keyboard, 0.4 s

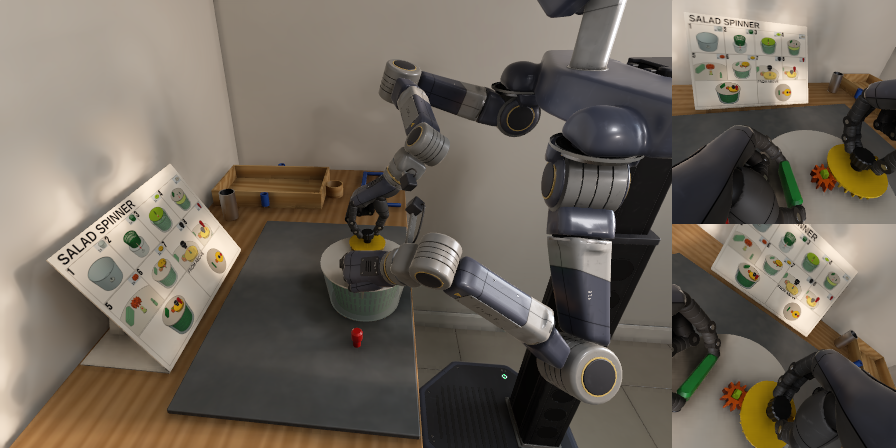R 61 473 750, 0 100 -1, -98 0 21, 19, tips 5 29 123, 24 62 124, 8 64 125, -10 40 62, -21 40 56. L 48 498 644, 7 73 68, 99 0 -11, 33, tips 15 -14 124, 16 -79 125, 6 -45 63, -10 -43 56, -22 -41 51. Base. Camera 637, -1 51 86, 100 2 0

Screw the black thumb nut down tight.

R> e3 x17 thumb 3 2 -2 middle 0 -1 -1 ring 0 0 -3 little 0 0 -3 L> x15
